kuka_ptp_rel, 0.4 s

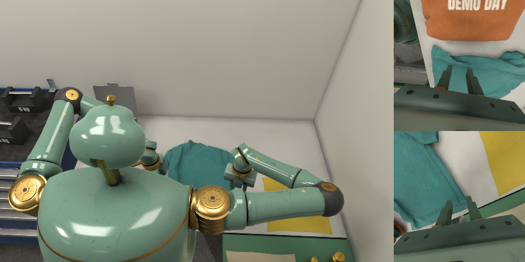R joints 93 83 -104 136 -131 93 -139, 316 -335 117, -1 1 -100, -25 -97 0, 33. L joints 114 4 -122 118 -107 53 4, 321 -36 114, 0 -19 -98, 100 -7 1, 33. Torso joints 327. Base. Camera -321 -246 1131, 67 7 -74, 10 -100 -1

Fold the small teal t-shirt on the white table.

R: PTP_REL {A1 5.10, A2 -7.25, A3 0.70, A4 -12.23, A5 5.66, A6 3.03, A7 5.71}
L: PTP_REL {A1 1.17, A2 2.73, A3 0.56, A4 -11.49, A5 14.04, A6 4.91, A7 -33.76}
SET_torso({t1 1.8})
